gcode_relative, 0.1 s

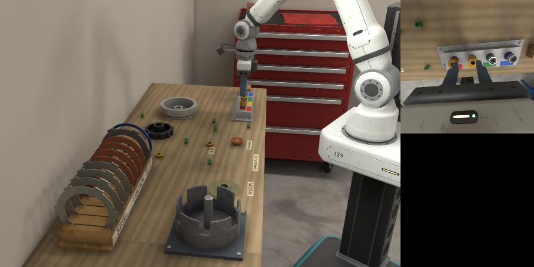R 82 -464 87, 0 -1 -100, -85 -53 0, 39. Base. Camera 1360 407 666, -69 -58 -44, -64 76 0

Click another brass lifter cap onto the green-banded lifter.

G91 G1 X20.7 Y4.8 Z1.1
